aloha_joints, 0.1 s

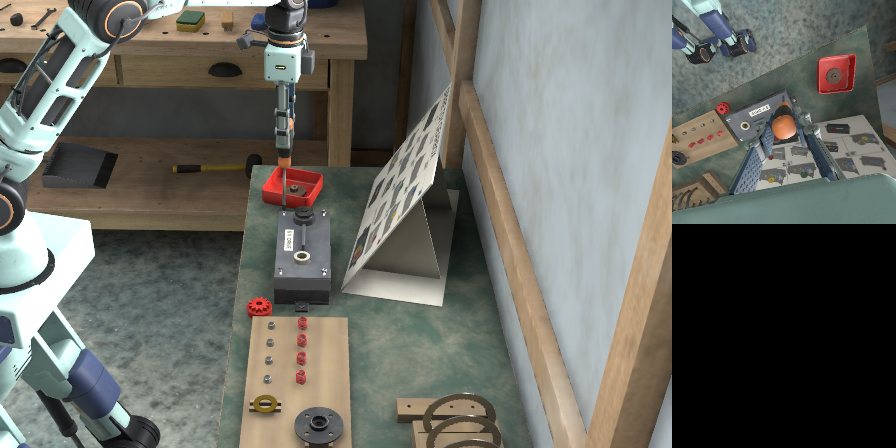R joints -25 31 34 78 -17 77 -126, 402 394 249, -1 -1 -100, -8 100 -1, 32. Torso joints 366. Base. Camera 799 -1054 1051, -16 81 -56, 98 22 3
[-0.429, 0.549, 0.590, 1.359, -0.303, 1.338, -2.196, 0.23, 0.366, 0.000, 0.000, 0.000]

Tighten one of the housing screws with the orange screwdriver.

[-0.441, 0.549, 0.566, 1.369, -0.291, 1.323, -2.100, 0.16, 0.366, 0.000, 0.000, 0.000]
